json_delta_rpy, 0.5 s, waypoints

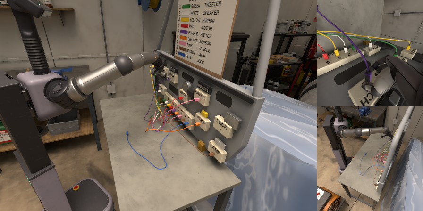R 691 -264 297, 46 -58 -67, 42 81 -41, 4, tips 14 27 91, 16 48 93, 5 37 53, -8 36 47. Base. Camera -180 -881 673, 69 54 -48, 63 -77 3

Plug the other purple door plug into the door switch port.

{"arm": {"position": {"x": 7.6, "y": -4.1, "z": 0.8}, "rotation": {"roll": -0.1, "pitch": 0.4, "yaw": 0.2}, "grip": 0.00, "thumb": {"thumb_x": 2.7, "thumb_y": 21.8, "thumb_z": -14.9}, "index": {"index_x": 4.8, "index_y": -22.0, "index_z": -18.5}, "middle": {"middle_x": 0.0, "middle_y": 0.0, "middle_z": -0.1}, "ring": {"ring_x": 0.0, "ring_y": 0.1, "ring_z": 0.0}}}
